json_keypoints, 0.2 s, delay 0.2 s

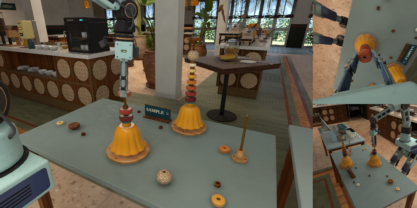R 482 -29 287, -4 7 -100, 84 55 0, 49. Base. Camera -106 -493 524, 81 44 -38, 48 -88 0
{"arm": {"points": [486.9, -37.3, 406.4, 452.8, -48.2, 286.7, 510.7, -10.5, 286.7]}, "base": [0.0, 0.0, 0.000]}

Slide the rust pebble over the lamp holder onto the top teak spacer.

{"arm": {"points": [486.9, -37.4, 393.5, 456.8, -45.8, 273.8, 506.9, -13.2, 273.9]}, "base": [0.0, 0.1, 0.000]}
